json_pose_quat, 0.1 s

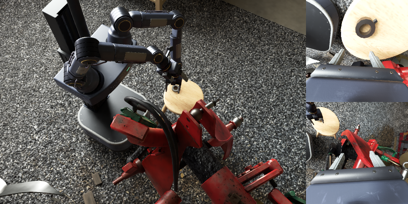R 504 62 1072, 49 23 -84, 84 14 52, 79. L 374 267 514, 16 -40 -91, 93 37 0, 78. Camera 830 -646 2349, -26 37 -89, 85 53 -2
{"right": {"position": [0.504, 0.062, 1.072], "rotation": [0.121, 0.605, 0.746, 0.252], "gripper": 0.079}, "left": {"position": [0.374, 0.267, 0.514], "rotation": [0.180, 0.547, 0.808, -0.123], "gripper": 0.078}}

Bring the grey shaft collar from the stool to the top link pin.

{"left": {"position": [0.372, 0.276, 0.513]}}
